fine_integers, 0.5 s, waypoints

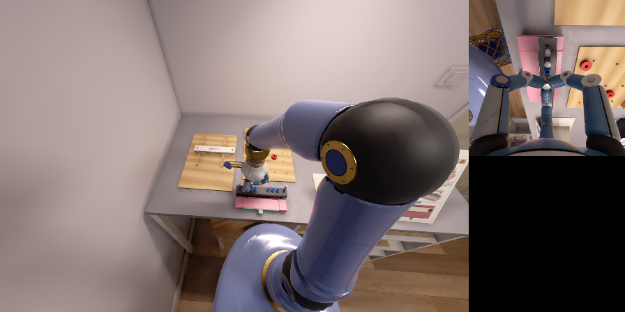R 355 117 104, -1 0 -100, 87 -50 -1, 8, tips 0 -12 132, 11 5 132, -11 5 132. Base. Head 5 52. Camera 15 157 704, 62 5 -78, 8 -100 0
35514,11687,10424,-27138,-15751,91,814,0,-1244,13164,1066,539,13155,-1051,541,13152,0,0,0,788,9021

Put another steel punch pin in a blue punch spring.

35514,11687,9424,-27152,-15774,-25,0,0,-893,12918,522,159,12784,-570,268,12824,-8,0,5,788,9003
